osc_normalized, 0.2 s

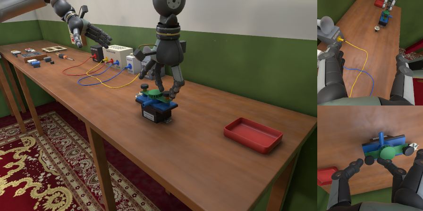R 525 -148 107, 1 10 -100, -2 99 10, 33, tips 0 -26 145, 23 102 129, 0 25 146, -23 103 129. L 485 319 190, 24 -77 -59, -93 -37 9, 126, tips 0 76 145, 23 -74 147, 0 -74 147, -23 -74 147. Base. Camera 198 -604 335, 49 75 -44, 82 -56 -5

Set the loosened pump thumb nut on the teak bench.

[0.000, -0.002, 0.000, -0.006, 0.002, -0.619, 0.48, 0.000, 0.000, 0.000, 0.000, 0.000, 0.000, 0.000, 0.000, 0.000, 0.000, 0.000, 0.000, 0.000, 0.000, 0.000, 0.000, 0.000, 0.000, -1.00, 0.000, 0.000, 0.000, 0.000, 0.000, 0.000, 0.000, 0.000, 0.000, 0.000, 0.000, 0.000, 0.000, 0.000, 0.000]
